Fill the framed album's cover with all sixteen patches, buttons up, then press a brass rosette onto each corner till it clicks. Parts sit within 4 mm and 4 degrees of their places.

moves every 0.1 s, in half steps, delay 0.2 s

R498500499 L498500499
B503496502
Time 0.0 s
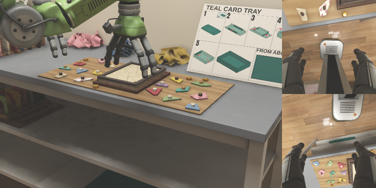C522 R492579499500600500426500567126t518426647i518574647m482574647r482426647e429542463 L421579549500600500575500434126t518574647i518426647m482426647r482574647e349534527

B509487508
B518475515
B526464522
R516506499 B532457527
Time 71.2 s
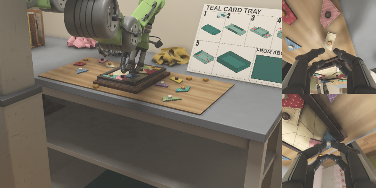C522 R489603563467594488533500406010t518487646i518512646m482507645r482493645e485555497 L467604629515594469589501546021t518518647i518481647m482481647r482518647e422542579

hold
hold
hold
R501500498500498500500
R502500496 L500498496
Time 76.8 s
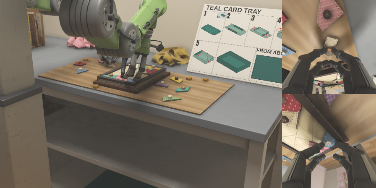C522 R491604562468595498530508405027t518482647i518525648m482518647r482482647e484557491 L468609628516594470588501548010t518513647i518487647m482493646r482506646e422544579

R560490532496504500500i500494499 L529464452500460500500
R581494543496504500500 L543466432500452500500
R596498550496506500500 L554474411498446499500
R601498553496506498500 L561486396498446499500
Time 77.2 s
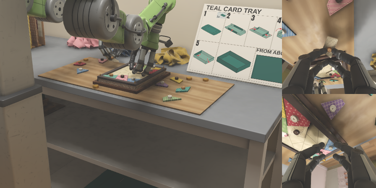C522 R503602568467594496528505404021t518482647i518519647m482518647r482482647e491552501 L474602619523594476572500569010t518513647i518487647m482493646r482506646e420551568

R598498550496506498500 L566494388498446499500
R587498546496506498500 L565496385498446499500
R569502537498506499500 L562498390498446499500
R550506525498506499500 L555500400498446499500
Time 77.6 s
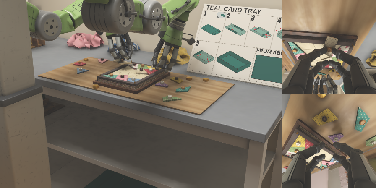C522 R526602579466594493523501403021t518482647i518519647m482518647r482482647e504544517 L489600593532594489534499594010t518513647i518487647m482493646r482506646e417562549

R530508515 L548500414498446499500
R512506508 L539500432499446497500
R503504504 L528504449499450497500
R500502500 L517508466498458499500
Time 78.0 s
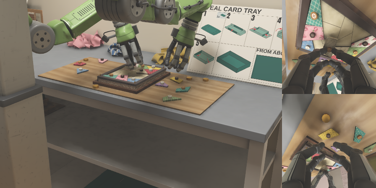C522 R532604582465593493521500402021t518482647i518519647m482518647r482482647e511540522 L498600578534594501499499600010t518513647i518487647m482493646r482506646e415567537

L510508480498472499500
L505508491498486499500
L500506496498494499500
hold
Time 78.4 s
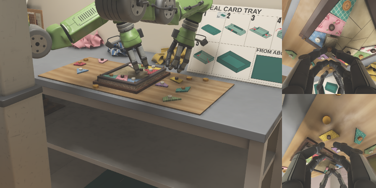C522 R532605583466594493521500402021t518482647i518519647m482518647r482482647e511540522 L500603573533594508477500597010t518513647i518487647m482493646r482506646e415569534

hold
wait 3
R496498498 L497500501
hold
R496498498
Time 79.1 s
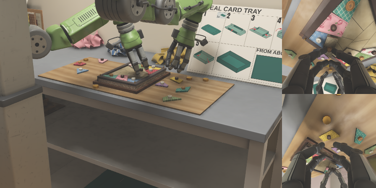C522 R532605583466594493521500402021t518482647i518519647m482518647r482482647e510540522 L500603573533594508477500597010t518513647i518487647m482493646r482506646e415569534

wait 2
R496502498 L497502501
R496510498 L496504503499498502500
R496520498 L496504503
R497526496 L499504502
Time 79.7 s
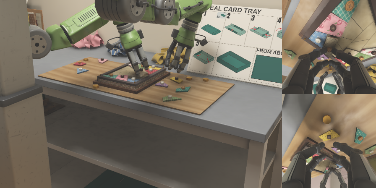C522 R531605583466594493521500402021t518482647i518519647m482518647r482482647e510541522 L500603573533594508476501597010t518513647i518487647m482493646r482506646e415569534

R499528497
R498526499501502498500t500503500i500497500m500497500r500503500
R498516499t500505500i500495500m500495500r500505500
R496506498500500500500t500505500i500495500m500495500r500505500
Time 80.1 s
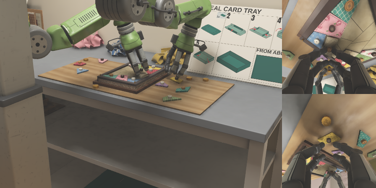C522 R531612583466594493520500402020t518482647i518518647m482518647r482482647e510543522 L500604574532594507476501597010t518513647i518487647m482493646r482506646e415569535

R499500497t500505500i500495500m500495500r500505500
Rt500505500i500498500m500495500r500505500
Rt500500499i500500499m500495500r500505500
Rm500495500r500506500
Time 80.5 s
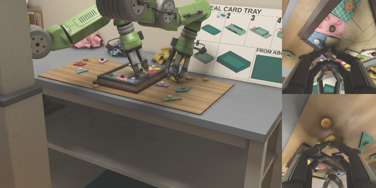C522 R531612582466594493521500402012t518487647i518515647m482512647r482488647e510543523 L500604574532594507476501597010t518513647i518487647m482493646r482506646e415569535

Ri500499500m500495500r500506500
Rt500501500i500499500m500499499r500501499 L498500499497502501500
R496500498t500503499i500497499m500498498r500502498
L498502499498502499500
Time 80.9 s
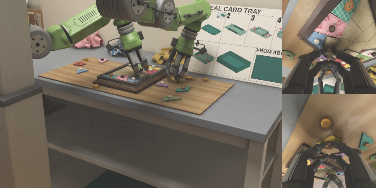C522 R531613582466594493520500402013t518486646i518515646m482508647r482493647e510543523 L500604574532594507476501597010t518513647i518487647m482493646r482506646e415569535

Rm500498499 L498504499
Rt500502500 L497504496
L498504495
L498504495
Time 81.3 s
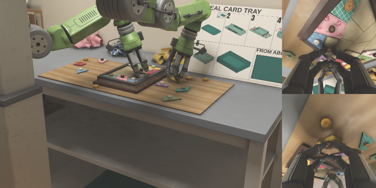C522 R531613582466594493520500402011t518487646i518514646m482507646r482493646e510543523 L500605574532594505477502597010t518513647i518487647m482493646r482506646e415569535

L498504495
hold
hold
hold
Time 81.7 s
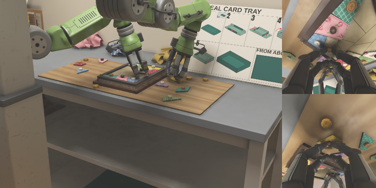C522 R531613583466594493521500402011t518487646i518514646m482507646r482493646e510543523 L500606573532594505477502597010t518513647i518487647m482493646r482506646e414570534

Lt500498499i500502499m500501499r500499499
Lt500501500i500501500m500501500r500499500
Li500499500m500499500r500501500
Lt500502500i500498500m500498500r500502500
Lt500502500i500497500m500497500r500503500
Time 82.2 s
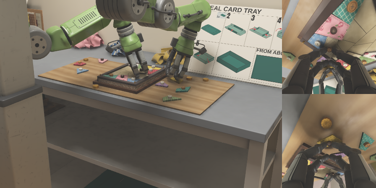C522 R531613583466594493521500402011t518487646i518514646m482507646r482493646e510543523 L500606573532594505477502597012t518515647i518487647m482492646r482507646e414570534

Lt500503500i500497500m500497500r500503500
Lt500504500i500495500m500491500r500510500
Lt500502499i500497499
hold
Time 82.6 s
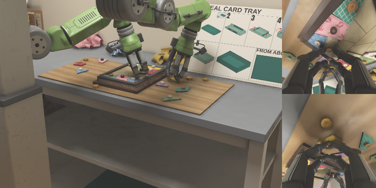C522 R531613583466594493521500402011t518487646i518514646m482507646r482493646e510543523 L500606573532594505477502597020t518519647i518483647m482486646r482513646e414570534

hold
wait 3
L498496499
L496488498
L496480500
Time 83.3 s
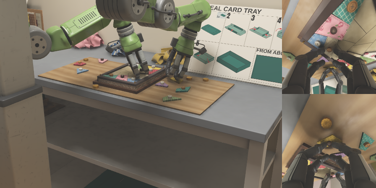C522 R531613583466594493521500402011t518487646i518514646m482507646r482493646e510543523 L500606573532594505477502597021t518519646i518482646m482482646r482518646e415570534

R499498497 L489480508
R499496497 L479486519501502503500
R496486498500502500500t500502499 L464494531499504506500
R494474499500504500500 L449498548499504506500
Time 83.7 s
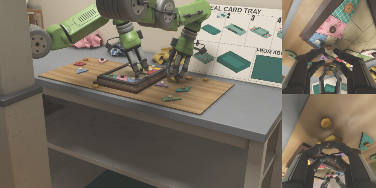C522 R531613582466594493521500402011t518487647i518514646m482507646r482493646e510543523 L498603574532594505477502597021t518519646i518482646m482482646r482518646e414569535

R484466501500512500500 L432500564499504506500
R469462500498522499500 L417500577499506506500
R446462500498534499500 L410498585500506504500
R426464501500540500500 L407500587501504507500
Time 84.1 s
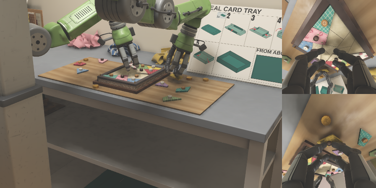C522 R529607583466594495514500401011t518487646i518514646m482507646r482493646e508544520 L487603586528596504481502598021t518519646i518482646m482482646r482518646e411568539

R403474501500544500500 L406500589501504507500
R390484501499544502500 L406498589501504507500
R381494500499544502500 L407498587501504507500
R381498500499544502500 L409500586501504507500e491476549
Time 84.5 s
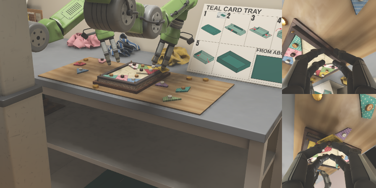C522 R512601584467594506483500401011t518487646i518514646m482507646r482493646e496553511 L467603606525597502484502599021t518519646i518482646m482482646r482518646e408565546

R384500500499544502500 L413500584501504507500e490474551
R394500501499544502500 L418498578501504507500e490472551
R411500500499546502500 L431500566501504507500
R426500501501546503500 L444500553502504505500
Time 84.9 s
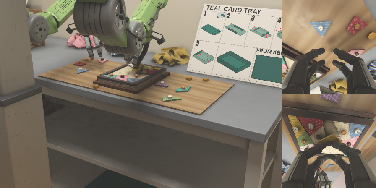C522 R487601586471594516453500412011t518487646i518514646m482507646r482493646e484562503 L449603625521598501488502599021t518519646i518482646m482482646r482518646e406560557

R446504500501542503500 L461502538502504505500
R464506500499534502500 L474506525502504505500
R479510498499524502500 L484508514502502505500
R492508498502512501500 L493506505
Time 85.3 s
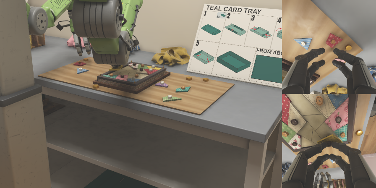C522 R472601587477594525425500433011t518487646i518514646m482507646r482493646e478566498 L437604637517599500491501600021t518519646i518482646m482482646r482518646e405557564

R499506497502506501500 L498504499
hold
R499500497500500500500
L501498498
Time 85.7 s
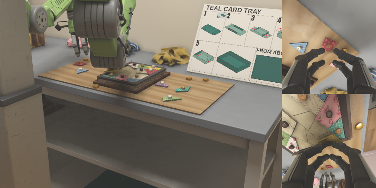C522 R471603587479594527421500438011t518487646i518514646m482507646r482493646e478567497 L436605638515599501491501600021t518519646i518482646m482482646r482518646e405557565

hold
hold
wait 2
R502498496
L503498495
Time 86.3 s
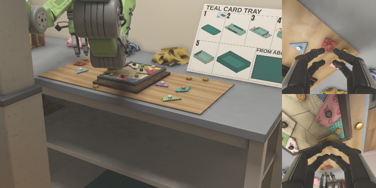C522 R471603587479594527421500438011t518487646i518514646m482507646r482493646e478567497 L436605638515599501491500600021t518519646i518482646m482482646r482518646e405557565

R504498497
hold
hold
hold
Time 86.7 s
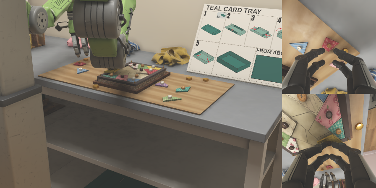C522 R471603587479594527421500438011t518487646i518514646m482507646r482493646e478567497 L436606638515599501491500600021t518519646i518482646m482482646r482518646e405557564

R504502500 L501502498
R509506500 L502508496500502500500
R509506500503500499500 L504518497
R506504501 L504526497
R503502499 L502528496
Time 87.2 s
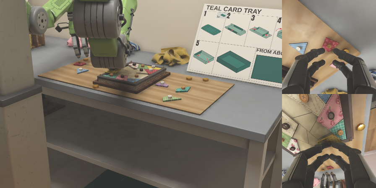C522 R473604588479594527421500438011t518487646i518514646m482507646r482493646e478567497 L437608638515599501492501600021t518519646i518482646m482482646r482518646e405558564

L499526497t500499500i500502500m500502500r500498500
L499516497t500496500i500504500m500504500r500496500
L501506498
Lt500496500i500504500m500504500r500496500
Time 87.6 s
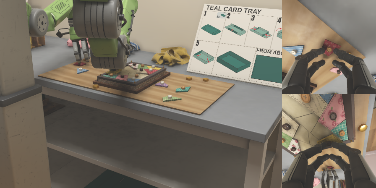C522 R473604588479594528421501438011t518487646i518514646m482507646r482493646e478568497 L437613638515599500492501600018t518517646i518483646m482483646r482517646e405560564

Lt500496500i500504500m500504500r500496500
Li500504500m500504500r500496500
L499500497t500501500i500501500m500504500r500496500
Li500499500m500504500r500496500
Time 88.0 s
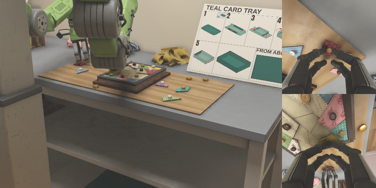C522 R473604588479594528421501438011t518487646i518514646m482507646r482493646e478568497 L437613638515599501492501600012t518514646i518486647m482488646r482512646e405560564

R499500497 Lm500504500r500496500
R499502497 Li500499500m500504500r500496500
R499504497 Lm500504500r500496500
R499504497 Lt500499500i500502499m500502499r500498499
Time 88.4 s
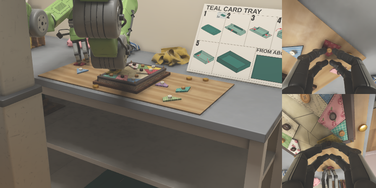C522 R473605588479594528421501438011t518487646i518514646m482507646r482493646e478568497 L437614638515599501492501600013t518515646i518486646m482492646r482508646e405560564

R499504497 Li500503500
R497504496 Lt500498499i500504499m500502498r500498498
R496504496 Lt500498500m500502499
R496502496 Li500503499
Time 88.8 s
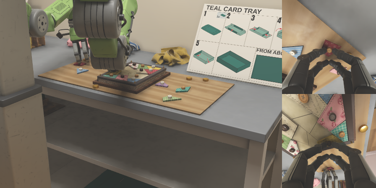C522 R472606588479594528421501438011t518487646i518514646m482507646r482493646e478568496 L437614638515599501492501600012t518515646i518487646m482493646r482507646e405560564

hold
R501500498
R501500498
hold
hold
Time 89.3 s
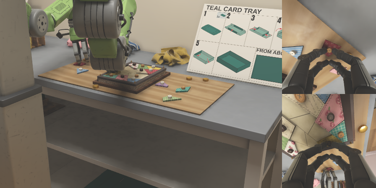C522 R472607587479594528421501438011t518487646i518514646m482507646r482493646e478568496 L437613638515599501492500600011t518514646i518487646m482493646r482507646e405560564

Rt500501500i500499500m500499500r500501500 L501496498
Rt500499500i500499500m500499500r500501500 L501492498
Ri500501500m500501500r500499500 L502480496500498500500
Rt500498500i500502500m500502500r500498500 L503468495500492500500
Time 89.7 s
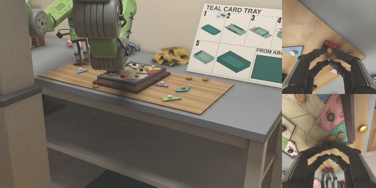C522 R472606587479594528421501438012t518487646i518515646m482507646r482493646e478568496 L437613638515599500492501600012t518514647i518487646m482493646r482507646e405560564

R499496497t500497500i500503500m500503500r500497500 L512462490501478498500
R501492498t500497500i500504500m500504500r500496500 L521462481502462501500
R504482497502502501500t500497500i500504500m500508500r500491500 L533464470502450501500
R507476495502508501500t500498500i500502500m500508500 L545468455500444500500
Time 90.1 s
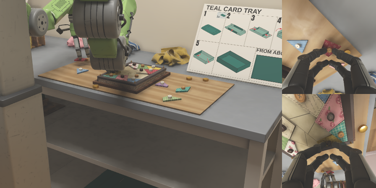C522 R472606588479594528421501438018t518484646i518518646m482511646r482490646e478568496 L440605635515599505472500596012t518514647i518487646m482493646r482507646e406559562

R518480491500522500500i500500501 L557478444498442499500
R533490488498534499500t500499500r500497500 L564488436498442499500
R555494481500544500500i500499500 L568496431500442500500
R574498473500550500500m500501501r500499501 L569498430500442500500
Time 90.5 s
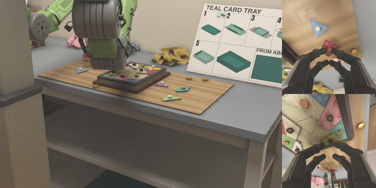C522 R476602586483594530413501451021t518482646i518519647m482518646r482483646e478568494 L450601625512599510438500579012t518514647i518487646m482493646r482507646e409562553

R593500466500552500500 L568498427498444499500
R605500461500552500500 L566498426498442499500
R613500458500554500500 L566500428500442500500
R614498457498554499500 L565500430500442500500
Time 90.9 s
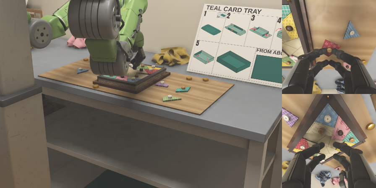C522 R495602579495594535401500487020t518482646i518518646m482519647r482482647e480570487 L464601609507599514411500545012t518514647i518487646m482493646r482507646e412565546

R614498457498552499500 L560498434499442497500
R611500457498552499500 L551498438499442497500
R603500460499554497500 L541500449500442500500
R594498465499554497500 L531500460500444500500
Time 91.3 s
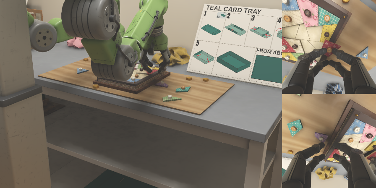C522 R520602569508594533403499526020t518482646i518518646m482519647r482482647e483571484 L477601595500599516400500504012t518514647i518487646m482493646r482507646e418566542

R579500468498552499500 L520500470498452499500
R563502473500552500500 L511500479498462499500
R543504481501544498500 L504504488500476500500
R527506487499534497500 L500508496500488500500
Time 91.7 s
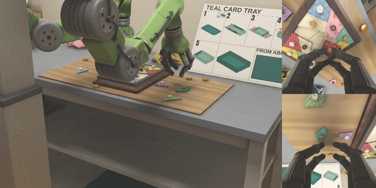C522 R539603561522594527424499565020t518482646i518518646m482519647r482482647e485571484 L482601587494599515406499466012t518514647i518487646m482493646r482507646e423565541

R513508491498522499500 L499508497
R504506497500510500500 L498506499
L498504499
R498500499 L498502499
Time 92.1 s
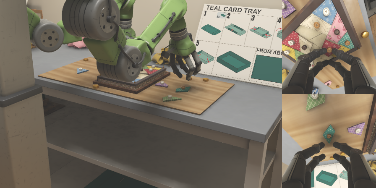C522 R542604559525594523433500574020t518482646i518518646m482519647r482482647e486571485 L482604587493599514407499463012t518514647i518487646m482493646r482507646e423566541

hold
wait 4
R496500500 L496498500
hold
hold
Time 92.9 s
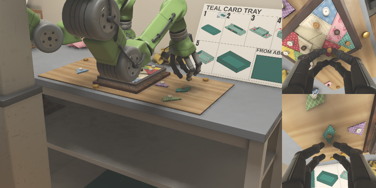C522 R542604560525594523433500574020t518482646i518518646m482519647r482482647e486572485 L482604587494599514407499463012t518514647i518487646m482493646r482507646e423566541

hold
R498502499 L499502502497500501500
R496510500 L501506503496502503500
R496520500 L501506503
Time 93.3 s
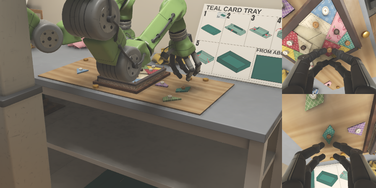C522 R542605560525594523433500574020t518482646i518518646m482519647r482482647e486572484 L482604587494599514407499463012t518514647i518487646m482493646r482507646e423566541

R496528500 L500504500497500501500
R496530500 L500502500
R496528498t500502500i500498500m500497500r500504500
R498516499t500505500i500496500m500494500r500506500
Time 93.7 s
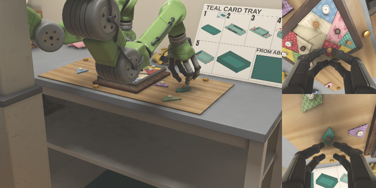C522 R541611560525594523433500574020t518482646i518518646m482519647r482482647e485573483 L482605588492599512407497463012t518514647i518487646m482493646r482507646e424565542

R499506497i500496500
Rt500504500i500496500m500494499r500506499
R498502499500502500500t500499500i500500501m500494500r500506500
Rm500495500r500506500
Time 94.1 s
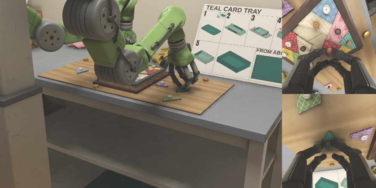C522 R541613560526594523433500574015t518485647i518516647m482514647r482487647e484573483 L482605588492599512407497463012t518514647i518487646m482493646r482507646e424566542

Rm500495500r500505500
Ri500500499m500494499r500505499
R498500499t500502499i500494498m500497498r500503498
Ri500495498
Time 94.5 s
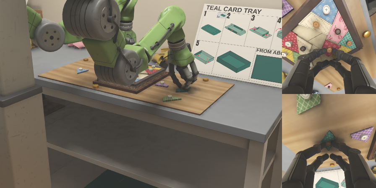C522 R541613560526594523434500575015t518484646i518516647m482508647r482493647e484573483 L482605588492599512407497463012t518514647i518487646m482493646r482507646e424566542

Ri500495499
hold
L499500497
L499502497502500501500
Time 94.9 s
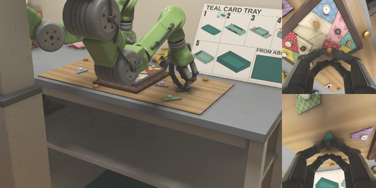C522 R541613560526594523434500575014t518484646i518515647m482507646r482494646e484573483 L482605588492599512407497463012t518514647i518487646m482493646r482507646e424566542

L498504499
L496504498
L495504497
L496504496
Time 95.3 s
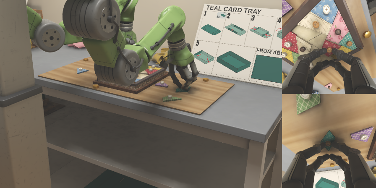C522 R541613560526594523434500575014t518485646i518515647m482507646r482494646e484573483 L482606588492599513407497463012t518514647i518487646m482493646r482507646e424566542

L496504496
hold
hold
hold
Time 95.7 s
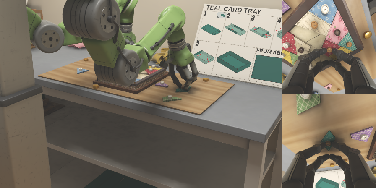C522 R541613560526594523434500575014t518485646i518515647m482507646r482494646e484573483 L481607587492599513407497463012t518514647i518487646m482493646r482507646e423567541

R498498499 Li500501500r500498500
R498492499 Lt500499500i500501500m500501500r500499500
R498480499500496500500 Lt500501500i500499500m500499500r500501500
R496470500501490498500t500502500 Lt500502500i500498500m500498500r500502500
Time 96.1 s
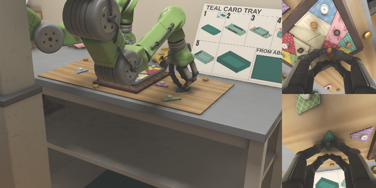C522 R541612560526594523434500575013t518485646i518514647m482507646r482494646e484573483 L481607587492599513407497463012t518514647i518487646m482493646r482507646e423567541

R491464504501474498500 L498496499t500503500i500497500m500497500r500503500
R485462508500458500500 L498492499t500503500i500497500m500497500r500503500
R477464511500446500500 L496484500500502500500t500503500i500496500m500491500r500509500
R470468514500440500500 L491480504t500501500i500498500
